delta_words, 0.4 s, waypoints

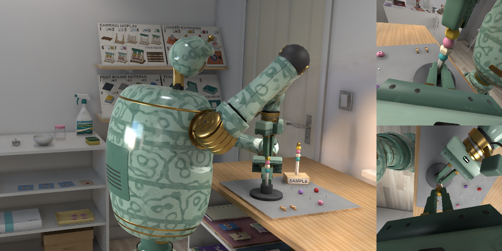R 299 421 1697, 1 100 0, 69 0 72, 12. L 301 520 1699, -14 33 -93, -99 2 15, 11. Base. Camera 590, 1 19 98, 100 -3 0

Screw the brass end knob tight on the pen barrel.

R left 2 away 1 ccw 1 open 17 L right 1 near 1 tipaway 1 tipleft 1 close 11 B500500500
